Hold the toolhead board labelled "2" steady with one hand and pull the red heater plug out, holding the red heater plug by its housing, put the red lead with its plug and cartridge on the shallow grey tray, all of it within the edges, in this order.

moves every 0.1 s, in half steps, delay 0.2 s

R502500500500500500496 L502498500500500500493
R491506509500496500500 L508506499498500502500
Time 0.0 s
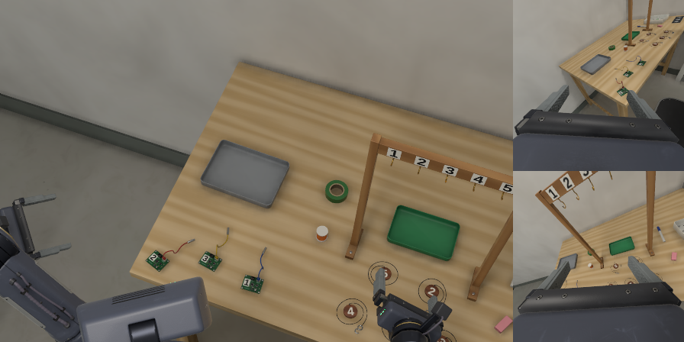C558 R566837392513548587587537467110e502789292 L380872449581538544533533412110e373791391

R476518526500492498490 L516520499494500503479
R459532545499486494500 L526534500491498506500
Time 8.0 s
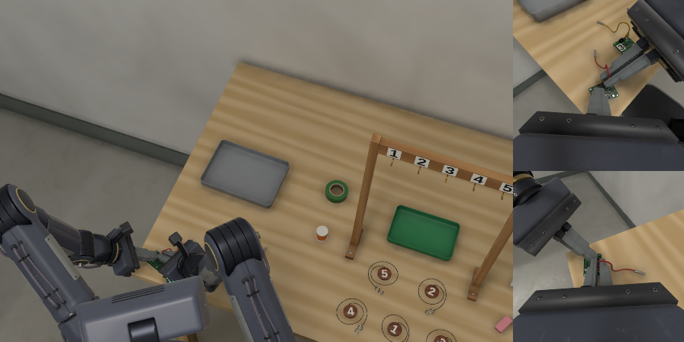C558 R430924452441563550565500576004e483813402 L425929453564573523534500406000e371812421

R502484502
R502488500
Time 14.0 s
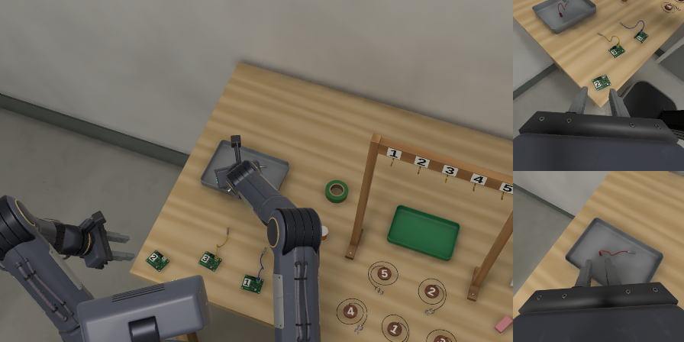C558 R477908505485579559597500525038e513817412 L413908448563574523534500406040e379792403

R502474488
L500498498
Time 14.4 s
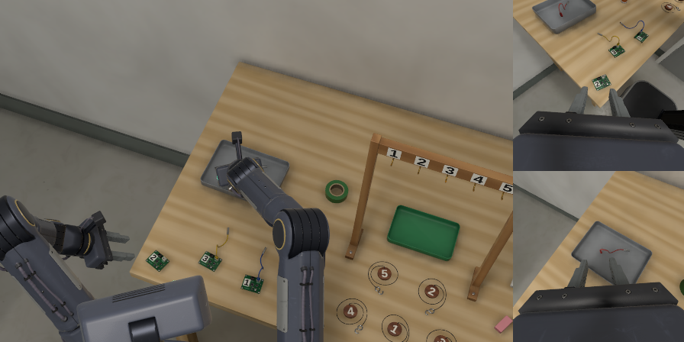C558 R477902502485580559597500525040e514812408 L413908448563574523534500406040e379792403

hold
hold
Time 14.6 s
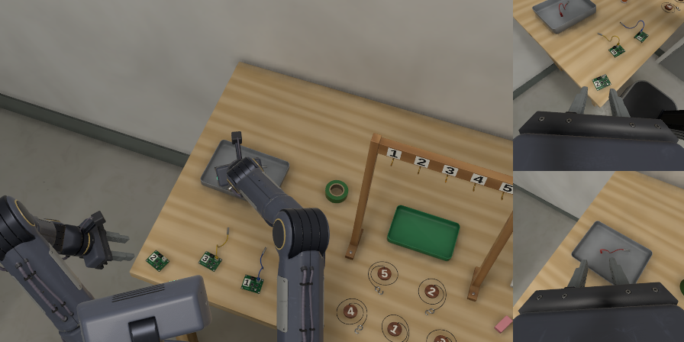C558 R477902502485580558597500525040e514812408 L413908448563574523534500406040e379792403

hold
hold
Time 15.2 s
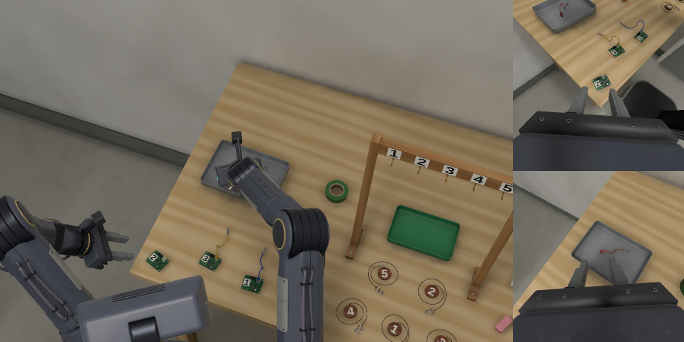C558 R477902502485580558597500525040e515812408 L413908448563574523534500406040e379792403

hold
hold
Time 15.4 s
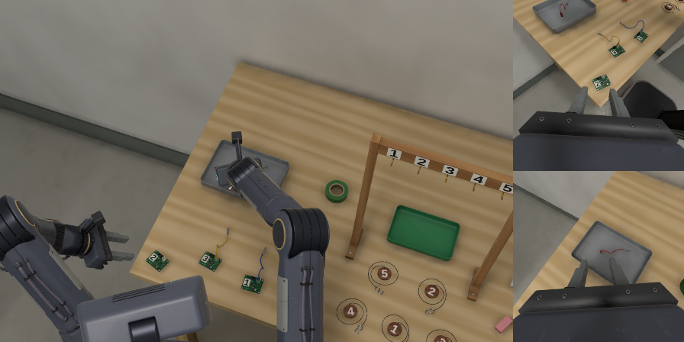C558 R477902502485580558597500525040e515812408 L413908448563574523534500406040e379792403

hold
hold
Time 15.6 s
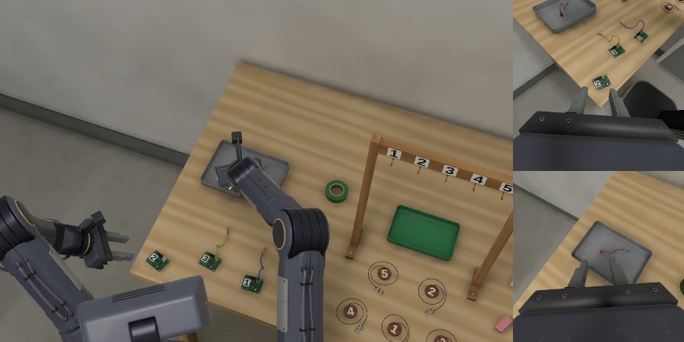C558 R477902502485580558597500525040e515812408 L413908448563574523534500406040e379792403

hold
hold
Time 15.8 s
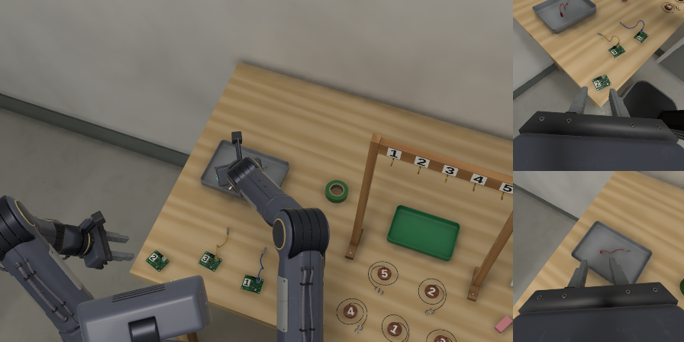C558 R477902502485580558597500525040e515812408 L413908448563574523534500406040e379792403

hold
hold
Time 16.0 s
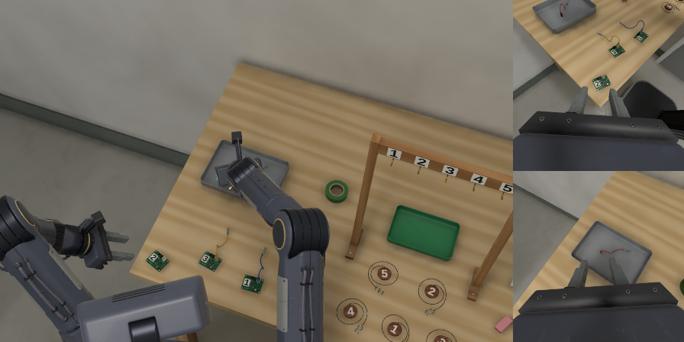C558 R477902502485580558597500525040e515812408 L413908448563574523534500406040e379792403

hold
hold
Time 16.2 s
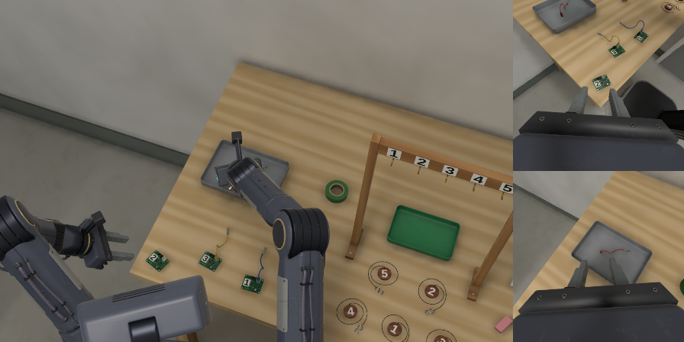C558 R477902502485580558597500525040e515812408 L413908448563574523534500406040e379792403

hold
hold
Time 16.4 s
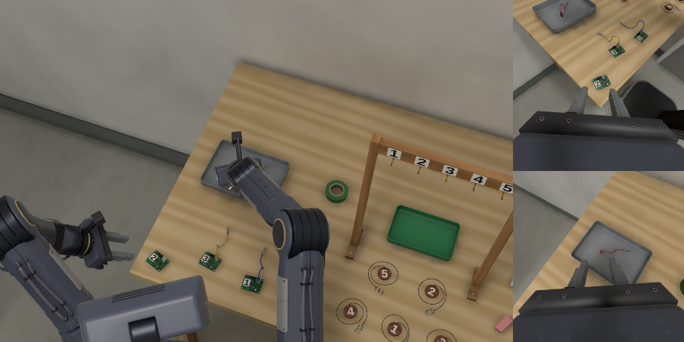C558 R477902502485580558597500525040e515812408 L413908448563574523534500406040e379792403

done
